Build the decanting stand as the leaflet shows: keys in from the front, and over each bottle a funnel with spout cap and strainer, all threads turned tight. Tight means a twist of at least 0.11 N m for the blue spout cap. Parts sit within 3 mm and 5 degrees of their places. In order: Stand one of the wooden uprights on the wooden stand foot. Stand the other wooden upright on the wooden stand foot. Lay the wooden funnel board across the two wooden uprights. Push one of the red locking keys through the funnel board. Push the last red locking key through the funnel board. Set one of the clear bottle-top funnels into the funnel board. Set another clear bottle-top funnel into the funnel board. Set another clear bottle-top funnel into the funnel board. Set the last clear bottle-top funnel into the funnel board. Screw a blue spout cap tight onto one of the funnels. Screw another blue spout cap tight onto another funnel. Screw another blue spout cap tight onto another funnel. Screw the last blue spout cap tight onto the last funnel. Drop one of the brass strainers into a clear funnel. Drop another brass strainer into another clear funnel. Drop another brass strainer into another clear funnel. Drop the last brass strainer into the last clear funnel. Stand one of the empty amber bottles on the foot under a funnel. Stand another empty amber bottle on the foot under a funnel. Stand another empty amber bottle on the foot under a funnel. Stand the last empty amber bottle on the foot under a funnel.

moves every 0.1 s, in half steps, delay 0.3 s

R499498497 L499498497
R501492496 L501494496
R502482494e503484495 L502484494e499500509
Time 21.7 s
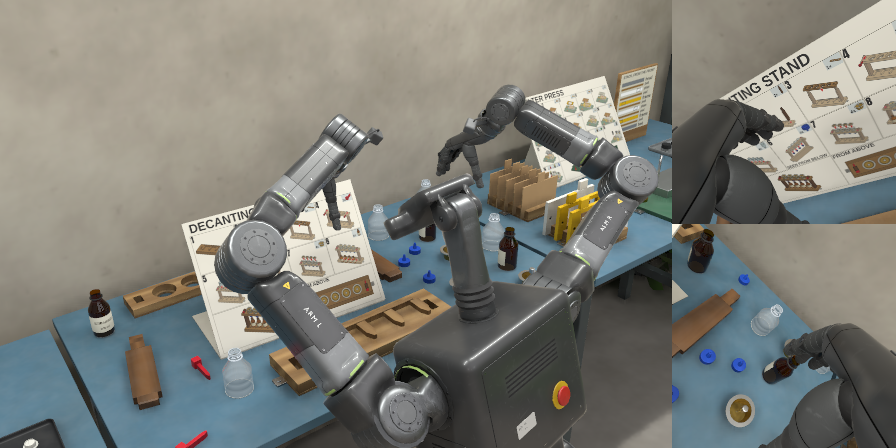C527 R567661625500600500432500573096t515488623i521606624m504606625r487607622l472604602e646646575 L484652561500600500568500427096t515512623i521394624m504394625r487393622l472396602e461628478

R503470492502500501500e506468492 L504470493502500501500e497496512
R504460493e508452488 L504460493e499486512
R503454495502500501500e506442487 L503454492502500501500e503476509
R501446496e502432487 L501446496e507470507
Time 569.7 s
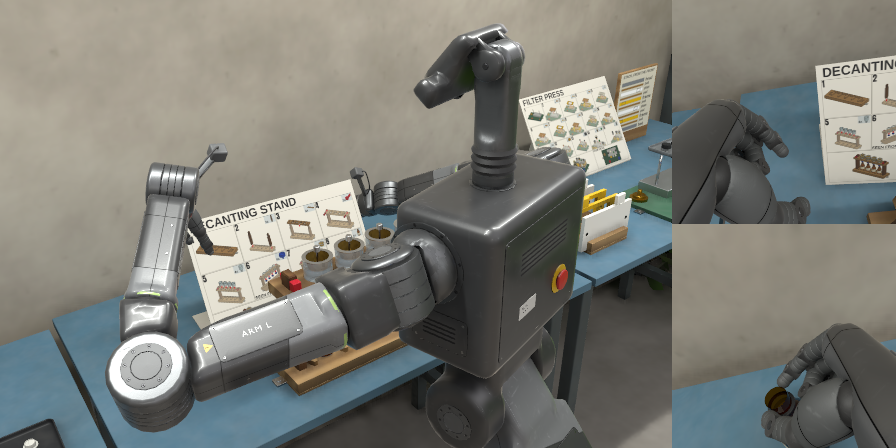C527 R474699645418550472468500595012t516528624i515567625m507543574r490540566l478539560e587647605 L433639512528590532575500433026t515482624i515425626m506457574r490459566l478461559e440630409

Rt501512496i502489496m500500498r500500497l501500498
Rt502520493i503482493m500500497
Rt502521493i503481493m500500497r500500497l501500497
R501484499m500500497r500500497
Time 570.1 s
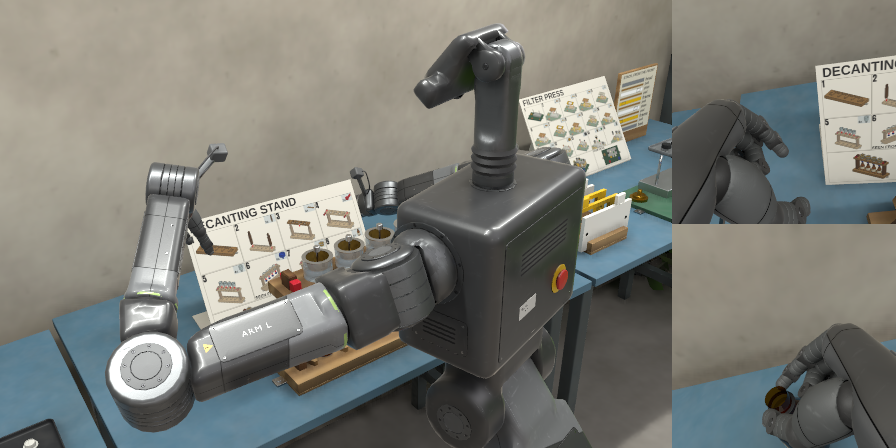C527 R474699645418550472468500595009t515529625i515564626m507543574r490540566l478539560e587647605 L433639512528590532575500433026t515482624i515425626m506457574r490459566l478461559e440630409

R501460499m500500497l501500497
R504428496m500500497r500500497
R512406492m500500497l500500498
R513394488m500500497r500501497l500500498
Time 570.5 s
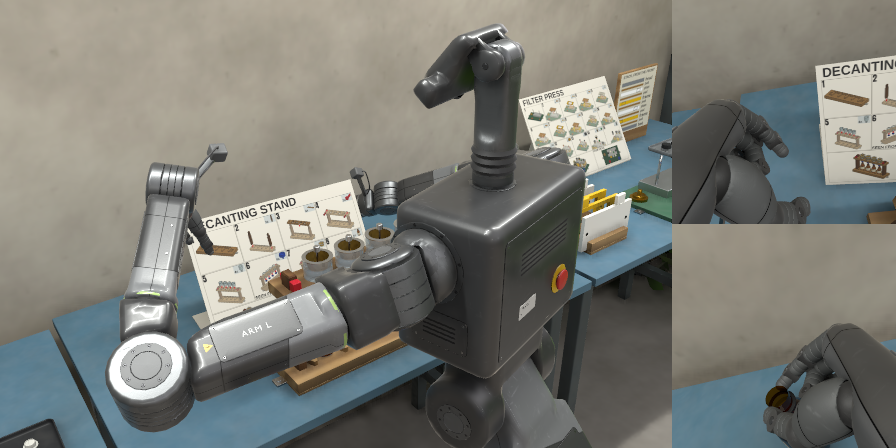C527 R474698645418550472468500595007t515531624i515563625m507543571r490540563l479539557e587646605 L433639512528590532575500433026t515482624i515425626m506457574r490459566l478461559e440630409

R516388485
R518388484500498500500m500500497r500501497l500501498
R518384484
R517386483
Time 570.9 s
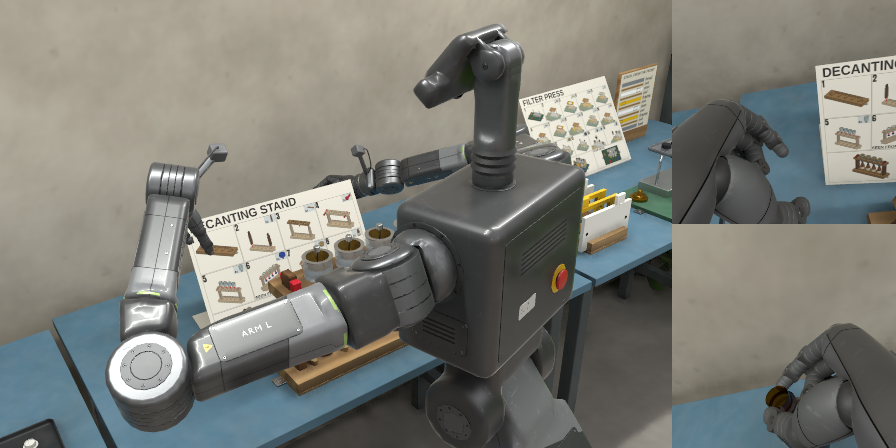C527 R476681644418550472468500595007t515531624i515563625m507544567r490540560l479539554e593635608 L433639512528590532575500433026t515482624i515425626m506457574r490459566l478461559e440630409

R518388481m500501498r500501499l500501499
R518386481
R518386484
R517384483
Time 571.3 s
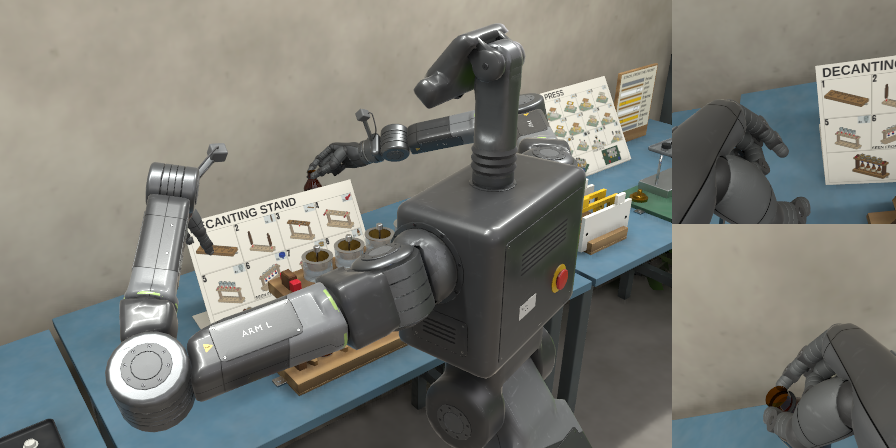C527 R479658641418550472467500595007t515531624i515563625m507544564r490541557l478540552e599618608 L433639512528590532575500433026t515482624i515425626m506457574r490459566l478461559e440630409

R519388483
R530402471
R548432455
R555462451
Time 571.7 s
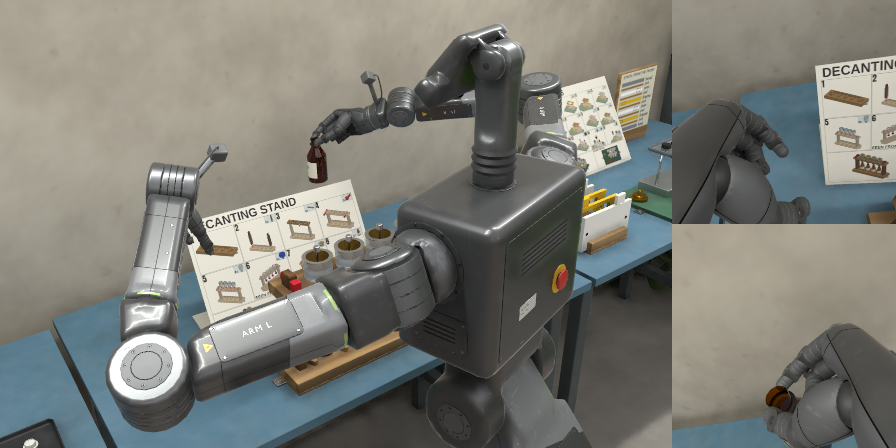C527 R482635638418550472467500595007t515531624i515563625m507545563r490542556l478541551e605608606 L433639512528590532575500433026t515482624i515425626m506457574r490459566l478461559e440630409

R549484456
R533494471
R514500485
hold
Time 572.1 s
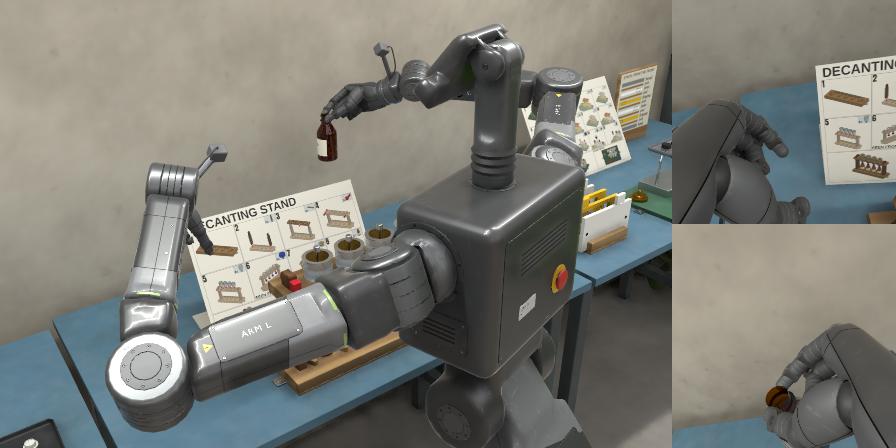C527 R491621631418550472467500595007t515531624i515563625m507545563r490542556l478541551e615606603 L433639512528590532575500433026t515482624i515425626m506457574r490459566l478461559e440630409

hold
R500498500
B499502498
B495508492
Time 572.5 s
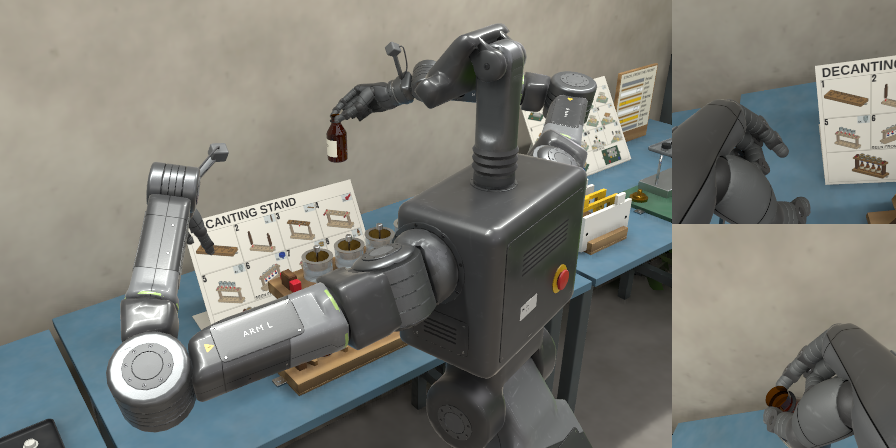C527 R495620627418550472467500594007t515531624i515563625m507545563r490542556l478541551e619608601 L433639512528590532575500433026t515482624i515425626m506457574r490459566l478461559e440630409

B489517484
B483526475
B478535468
R499492487 B474543461
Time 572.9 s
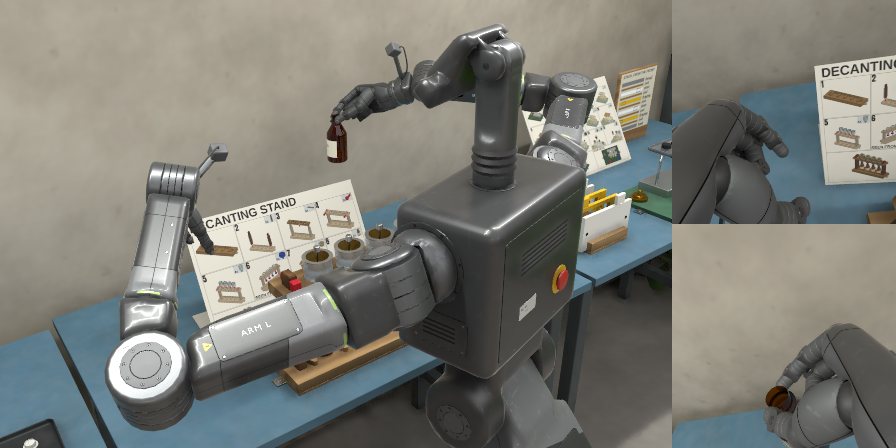C527 R496621627418550472468500595007t515531624i515563625m507545563r490542556l478541551e620608600 L433639513528591531574500433026t515482624i515425626m506457574r490459566l478461559e439630408

B470549455
B468554449
B467557447
B466560445
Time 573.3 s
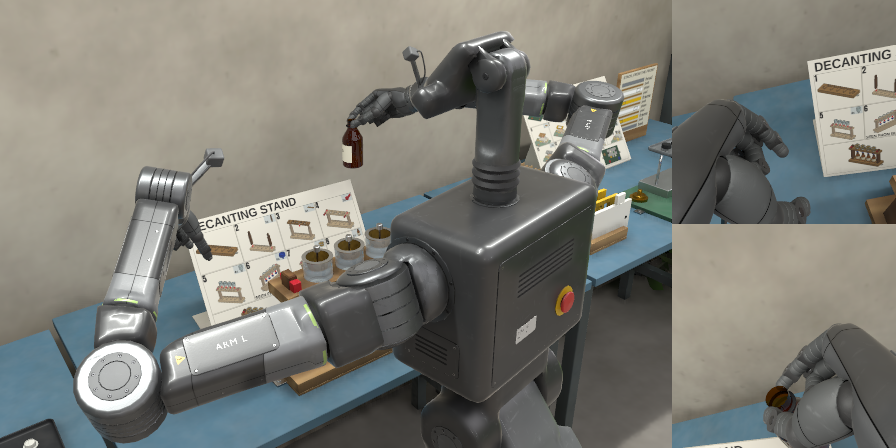C527 R506620615416550479476500597007t515531624i515563625m507545563r490542556l478541551e627608578 L433639507531591529568500427026t515482624i515425626m506457574r490459566l478461559e430630402

B464561443
B464560444
B466557447
B469554451
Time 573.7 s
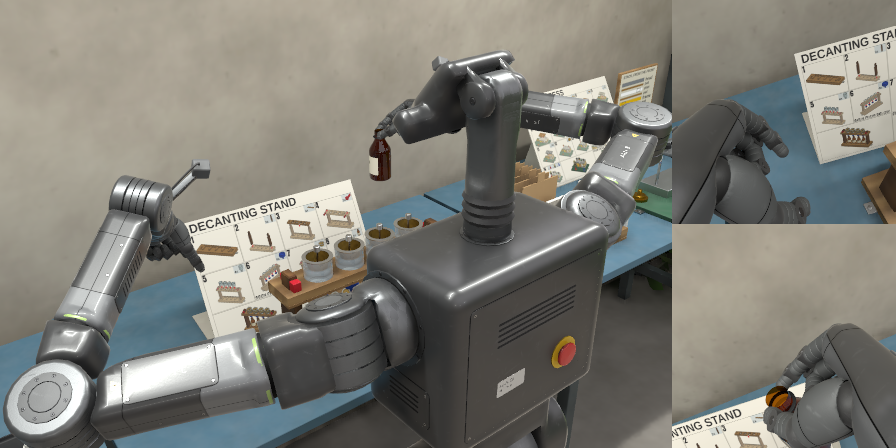C527 R521620594414550492491500600007t515531624i515563625m507545563r490542556l478541551e634608539 L432639498535591524556500417026t515482624i515425626m506457574r490459566l478461559e413630396

B472548455
B475542461
B479533469
B484525476
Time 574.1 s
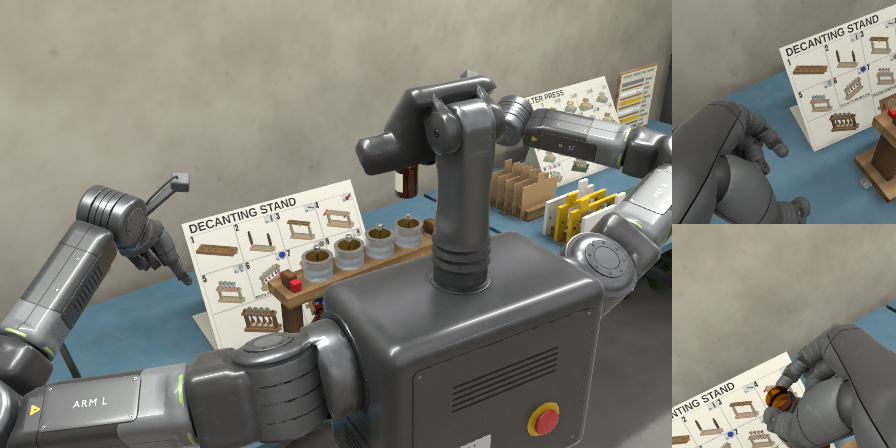C527 R532620569414550506507499600007t515531624i515563625m507545563r490542556l478541551e636608498 L430638488538590518542500409026t515482624i515425626m506457574r490459566l478461559e396630392

B490516484
B495507493
hold
hold
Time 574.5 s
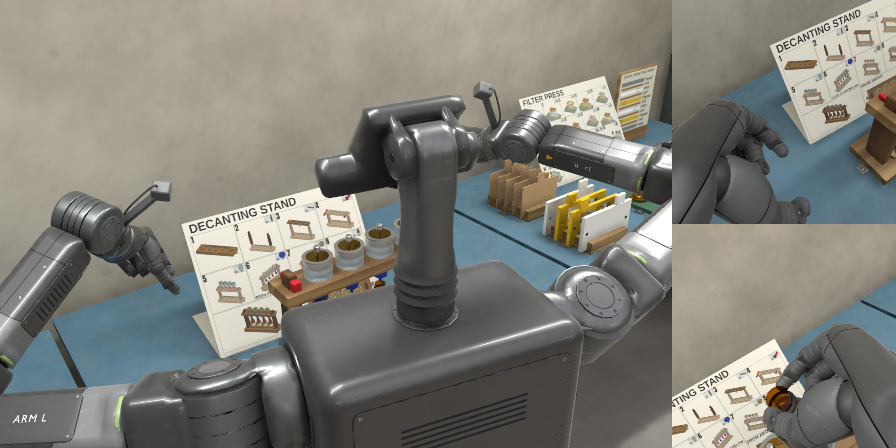C527 R537620554415550515517499599007t515531624i515563625m507545563r490542556l478541551e634608473 L427639483540590515533500406026t515482624i515425626m506457574r490459566l478461559e384630390

hold
hold
hold
hold
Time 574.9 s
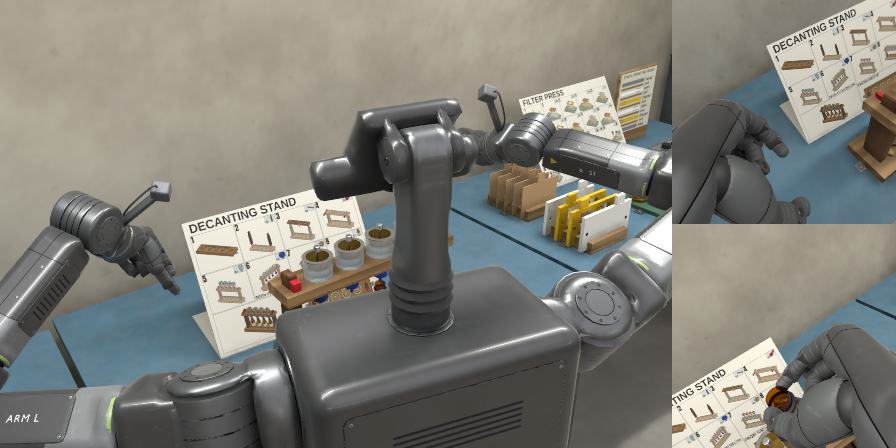C527 R538620553415550516518500598007t515531624i515563625m507545563r490542556l478541551e634608469 L428639484540591514532500405026t515482624i515425626m506457574r490459566l478461559e383630390

hold
hold
hold
R486500478498514499500
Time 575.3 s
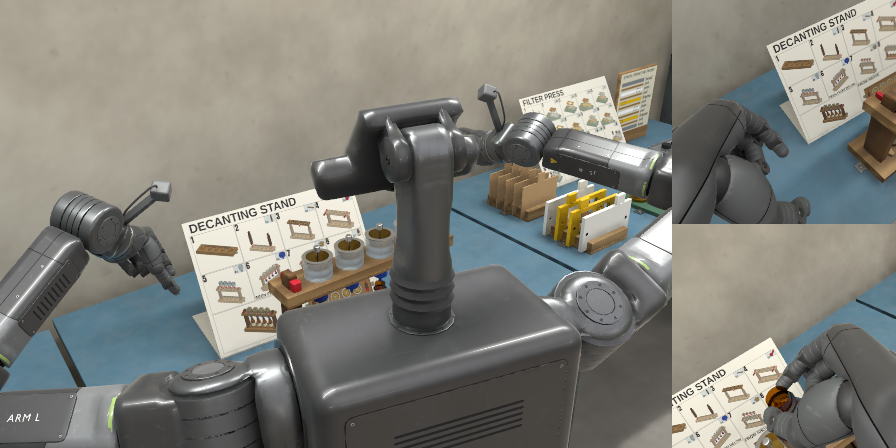C527 R538620553415550515518500598007t515531624i515563625m507545563r490542556l478541551e633608470 L427639483540590514532500405026t515482624i515425626m506457574r490459566l478461559e383630390

R472500457498528499500
R462496443500536500500
R461498442502538501500
R461512442502538501500
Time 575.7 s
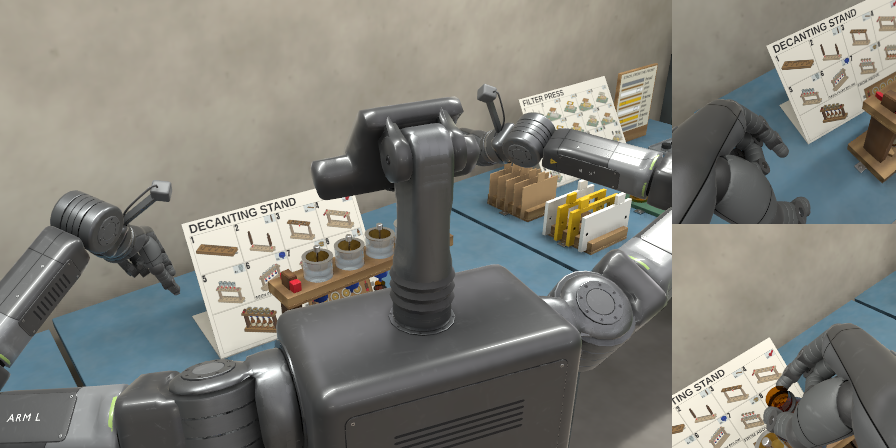C527 R537621552416551518521500598007t515531624i515563625m507545563r490542556l478541551e633608470 L428639484540591514532500405026t515482624i515425626m506457574r490459566l478461559e383630390

R462532445500538500500
R468562451500534500500e445484551
R474586459500528500500e440498553
R477602467500522500500e441514554
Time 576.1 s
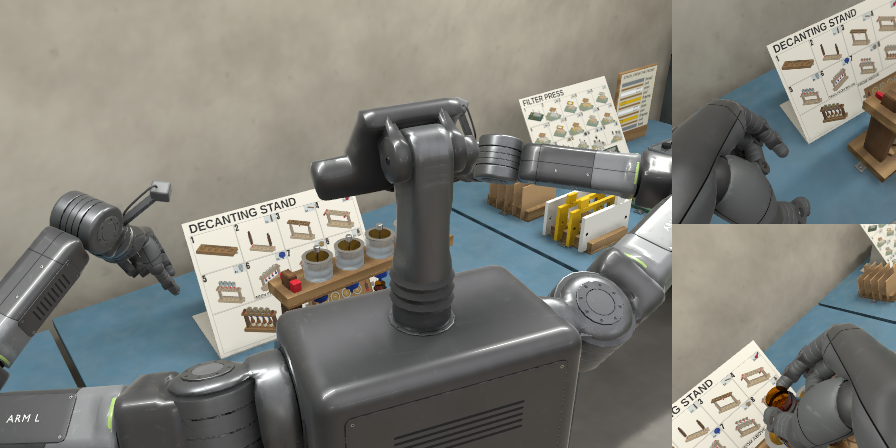C527 R530622541423551539546500589007t515531624i515563625m507545563r490542556l478541551e629605474 L427639483540590514532500405026t515482624i515425626m506457574r490459566l478461559e383630390

R480606472500518500500e435528554
R484606473500518500500e431538553
R484606471498518499500e426544551
R482604473498518499500
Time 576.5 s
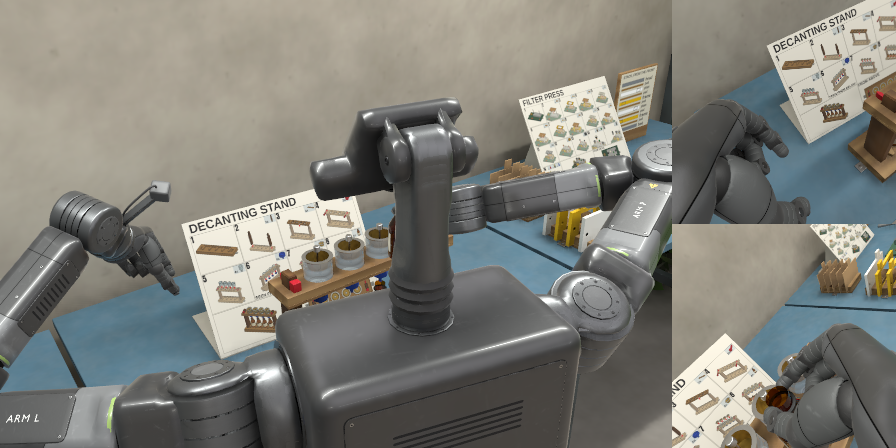C527 R524638532433550555563499578007t515531624i515563625m507545563r490542556l478541551e617604485 L427639483540590514532500405026t515482624i515425626m506457574r490459566l478461559e383630390

R482606473500518500500e416554543
R484604473500518500500e406548535
R481604476500518500500e401546530
R473598493500518500500e397540522
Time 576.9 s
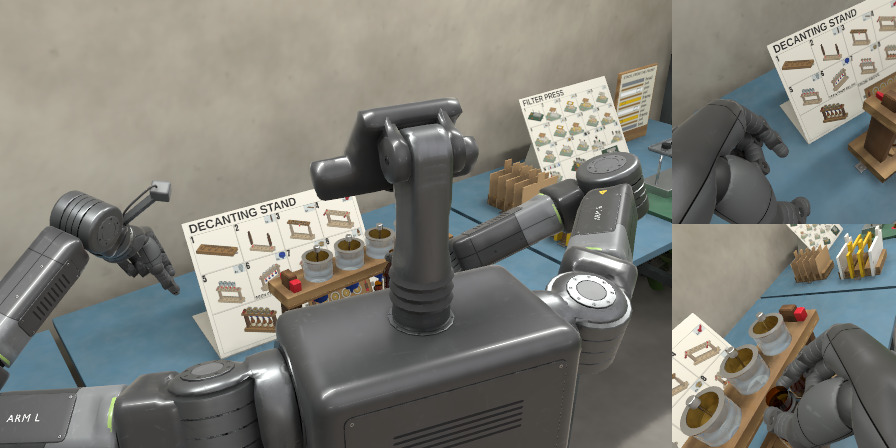C527 R521660527441551563572499569007t515531624i515563625m507545563r490542556l478541551e602613495 L427639483540591514532500405026t515482624i515425626m506457574r490459566l478461559e383630390

R464590513498516499500e403538513
R456560542498510499500t503520493i503482494r500501499l500501500
R454530560
R463508559
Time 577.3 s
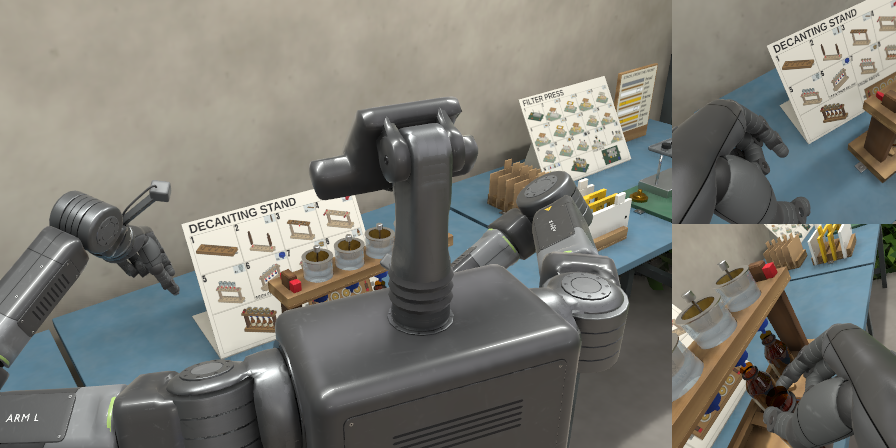C527 R517681524449550570580499559007t515531624i515563625m507545563r490542556l478541551e582623501 L427639483540590514532500405026t515482624i515425626m506457574r490459566l478461559e383630390

R474502544
R486500523
hold
hold
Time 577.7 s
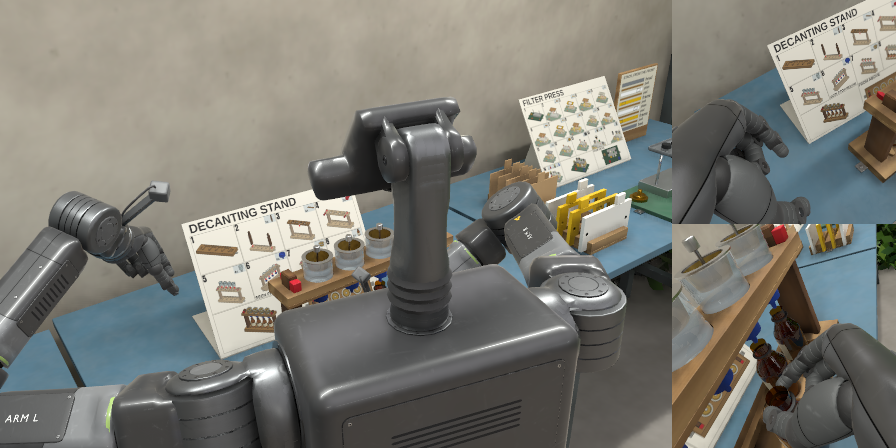C527 R507690534452551572583499555007t516532624i515563625m507545563r490543556l478542551e571627502 L427639483540590514532500405026t515482624i515425626m506457574r490459566l478461559e383630390

hold
hold
hold
R504498499
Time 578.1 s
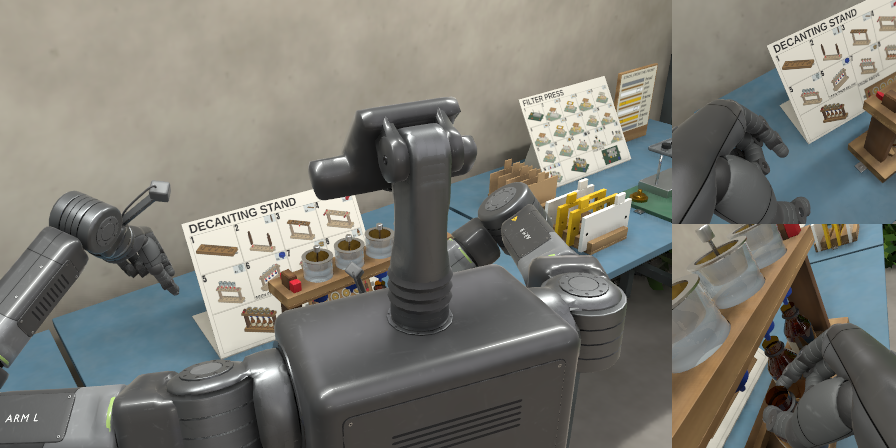C527 R505691537452551572583499556007t516532624i515563625m507545563r490543556l478542551e569627502 L427639483540590514532500405026t515482624i515425626m506457574r490459566l478461559e383630390

hold
hold
hold
R500496500503500499500
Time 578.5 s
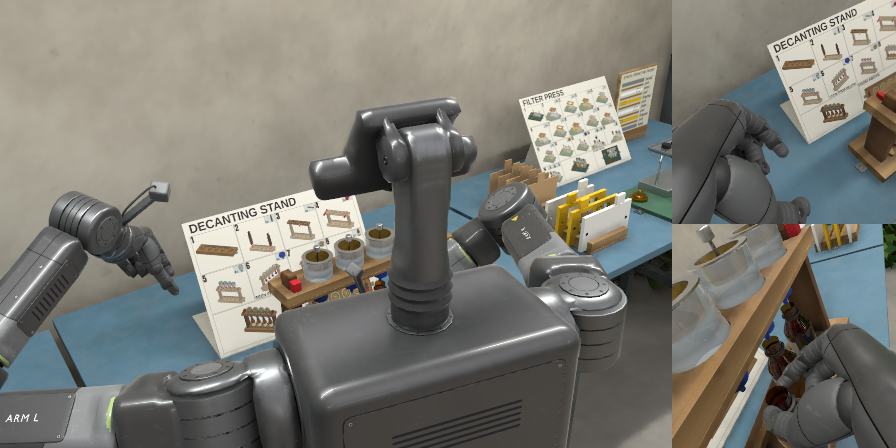C527 R505691537452551571583499556007t516532624i515563625m507545563r490543556l478542551e569627502 L427639483540590514532500405026t515482624i515425626m506457574r490459566l478461559e383630390

R494496504504500495500
R492498510504500495500
R491498514
R490498516
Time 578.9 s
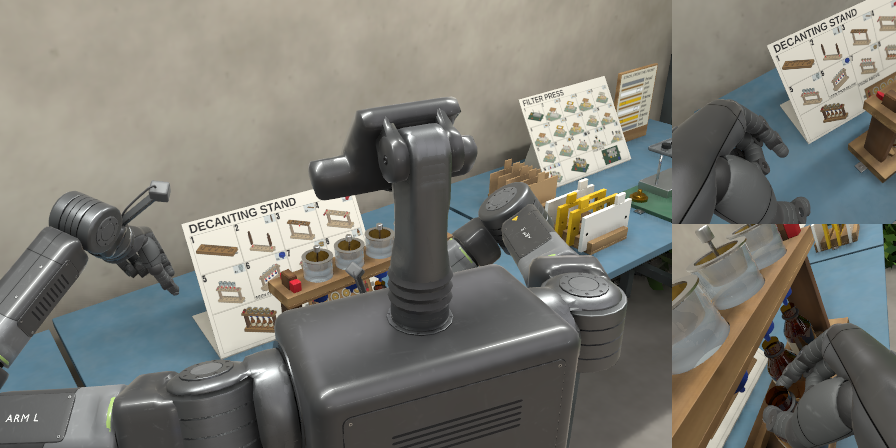C527 R505691538452551572583499556007t516532624i515563625m507545563r490543556l478542551e569627502 L427639483540590514532500405026t515482624i515425626m506457574r490459566l478461559e383630390

R490498518
R489498520
R489498520
R490498516
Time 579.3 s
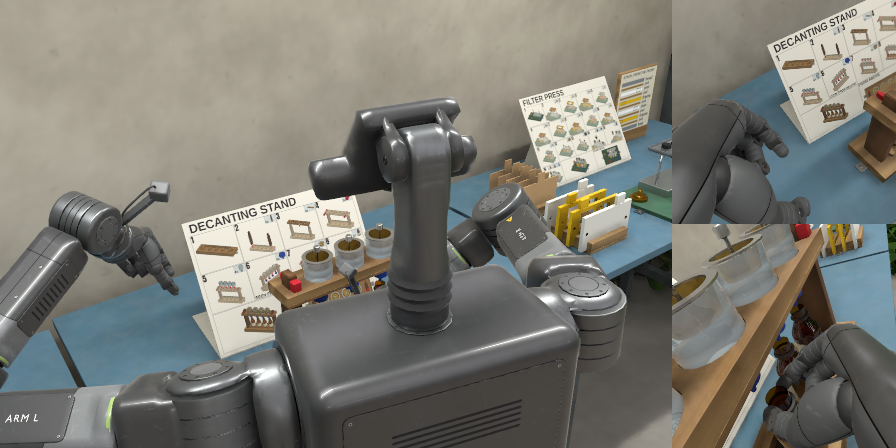C527 R503691541454551573583496556007t516532624i515563625m507545563r490543556l478542551e567627502 L427639483540590514532500405026t515482624i515425626m506457574r490459566l478461559e383630390

R494498511
R499498504
R502500501
hold
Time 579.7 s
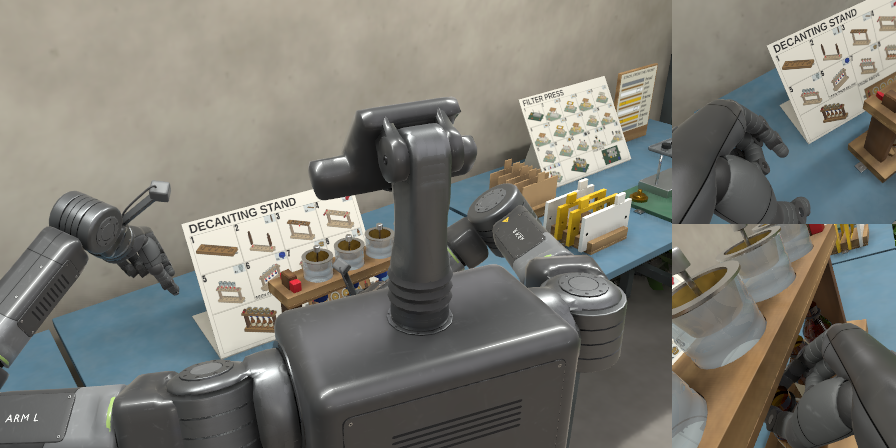C527 R500691545454551573583496556007t516532624i515563625m507545563r490543556l478542551e565628502 L427639483540590514532500405026t515482624i515425626m506457574r490459566l478461559e383630390

Rt501519493
hold
hold
Rt500510497i501490497
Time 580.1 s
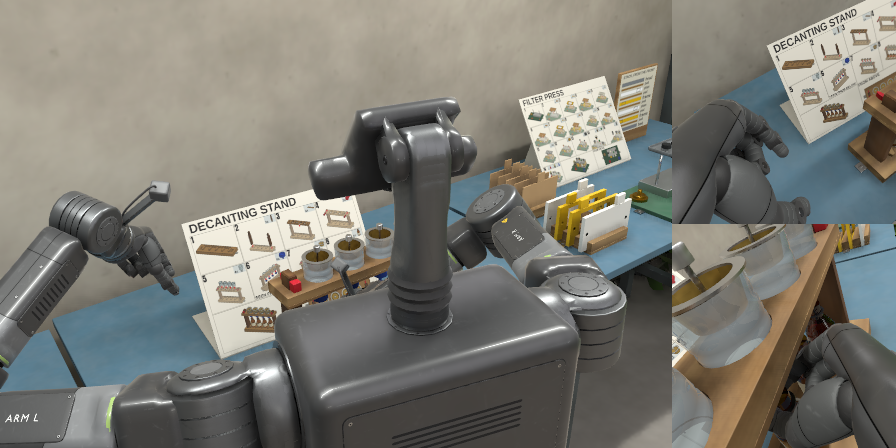C527 R500691545454551573583496556007t516532624i515563625m507545563r490543556l478542551e564628502 L427639483540590514532500405026t515482624i515425626m506457574r490459566l478461559e383630390

Rt500499500i500499500
Rt500499500i500501500
Rt500499500i500502500
Rt500499500i500502500
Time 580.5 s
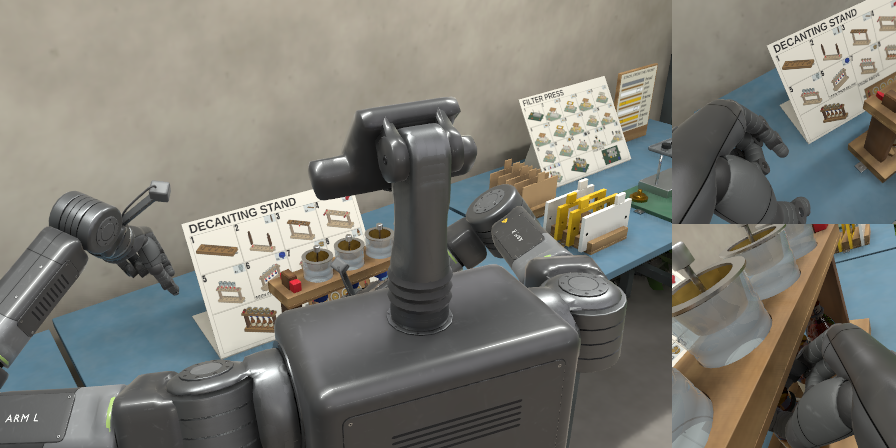C527 R500691545454551573583496556007t516532624i515564625m507545563r490543556l478542551e564628502 L427639483540590514532500405026t515482624i515425626m506457574r490459566l478461559e383630390

R503500499t500498500i500502500
Rt500492500i500507500m500499504r500499504l501498502
Ri500506500m500498507l500499503
Rt499494500m499499509r500498507l501498505
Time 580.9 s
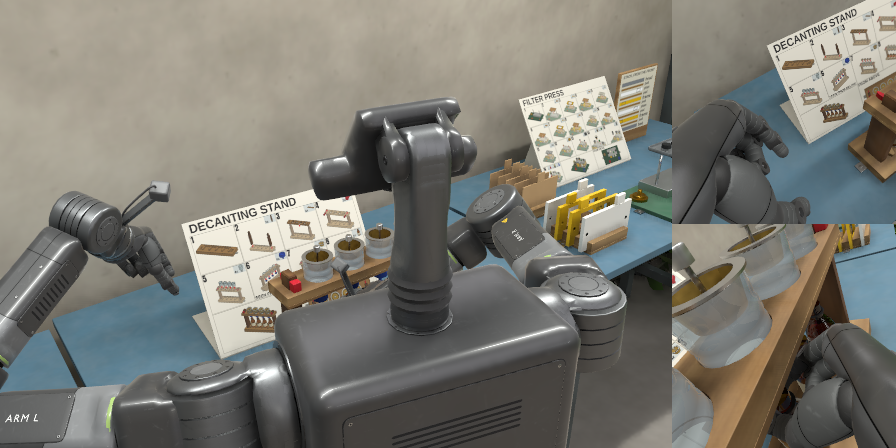C527 R500691545454551573583496556011t516529624i515566625m507545563r490543556l478542551e564628502 L427639483540590514532500405026t515482624i515425626m506457574r490459566l478461559e383630390

Rl500499504
R508496488m500501504r500500503
R521494469r500500502l500500502
R538490452m500500502r500500502
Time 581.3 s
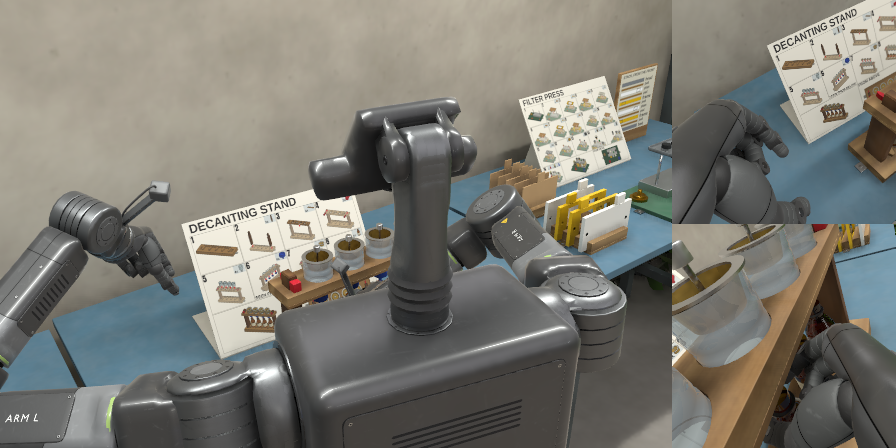C527 R500692545454551573583496556021t515522624i515573625m506543571r490541562l478540555e564628502 L427639483540590514532500405026t515482624i515425626m506457574r490459566l478461559e383630390

R552486440l501500502
R562476435r500500502
R570466437
R567456440l500499501
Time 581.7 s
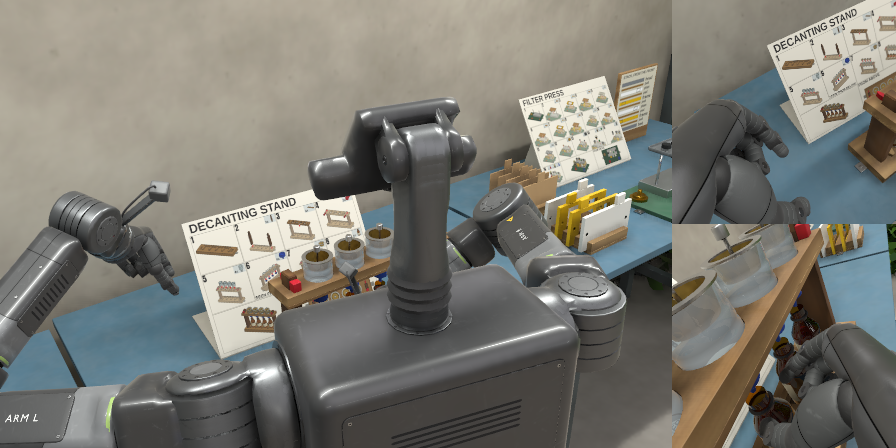C527 R505690538453551572583496556022t515521624i515573625m506543574r490541565l478540558e567627502 L427639483540590514532500405026t515482624i515425626m506457574r490459566l478461559e383630390

R557450443e530452498
R543454449e513452498
R531462460e507462498
R519476475e509482499
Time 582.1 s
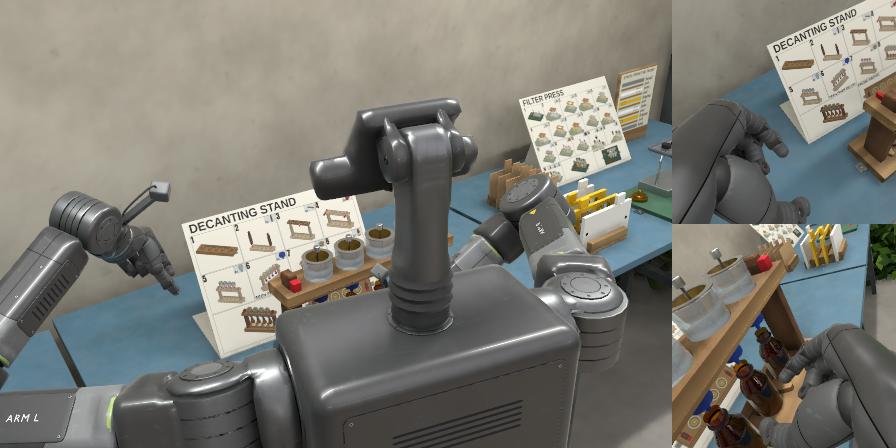C527 R518683526453551572583496556022t515521624i515573625m506543574r490541566l479539559e578624501 L427639483540590514532500405026t515482624i515425626m506457574r490459566l478461559e383630390

R510488489
R503496497
hold
hold
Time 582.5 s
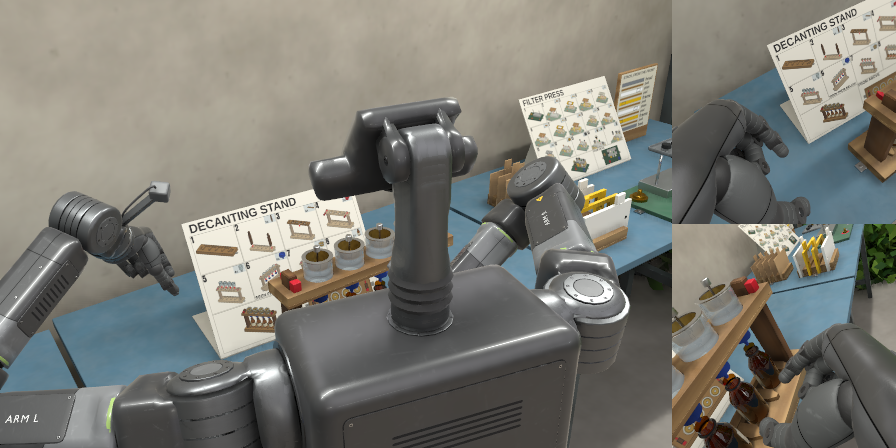C527 R523677518453551572583496556022t515521624i515573625m506543574r490541566l479539560e581616501 L427639483540590514532500405026t515482624i515425626m506457574r490459566l478461559e383630390

hold
hold
hold
hold
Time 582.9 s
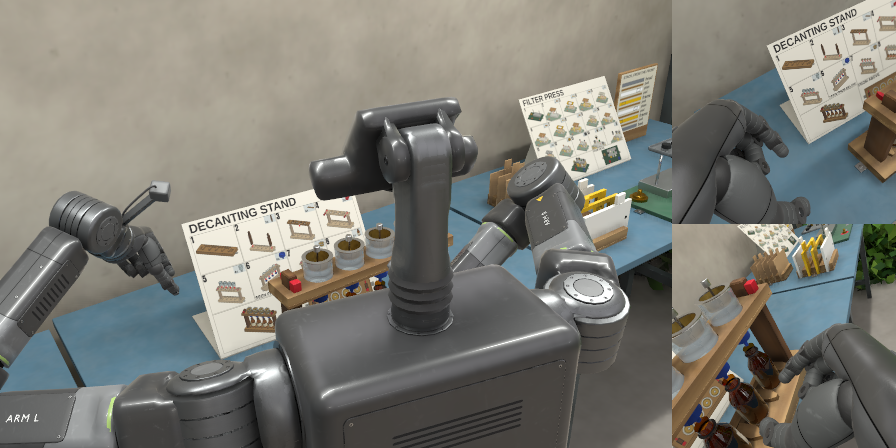C527 R523676518454551573583496556022t515521624i515573625m506543574r490541566l479539560e581616501 L427639483540590514532500405026t515482624i515425626m506457574r490459566l478461559e383630390

hold
hold
hold
hold
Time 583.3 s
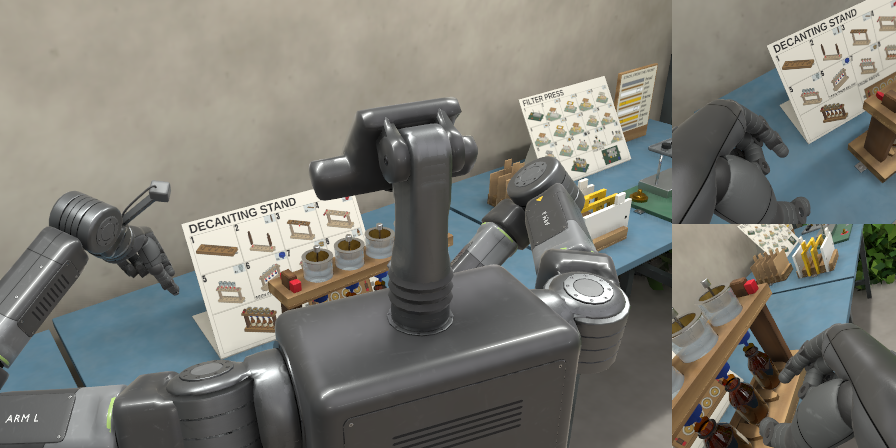C527 R523676518454551573583496556022t515521624i515573625m506543574r490541566l479539560e581616501 L427639483540590514532500405026t515482624i515425626m506457574r490459566l478461559e383630390

hold
hold
hold
hold
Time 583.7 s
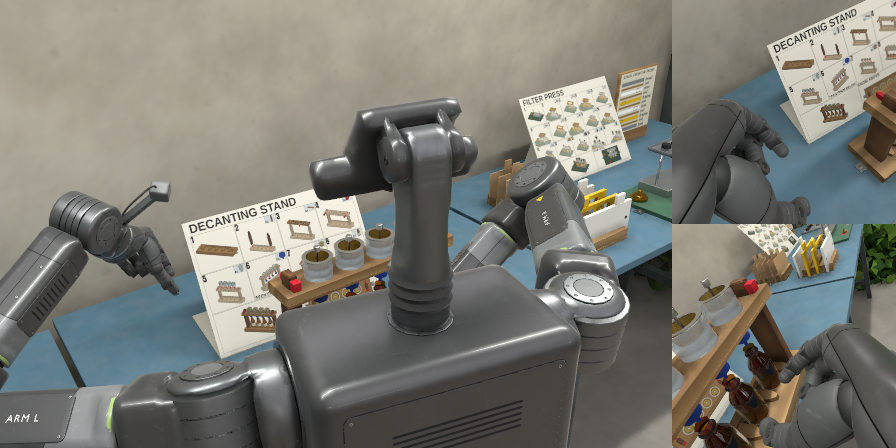C527 R523676518454551573583496556022t515521624i515573625m506543574r490541566l479539560e581616501 L427639483540590514532500405026t515482624i515425626m506457574r490459566l478461559e383630390

done
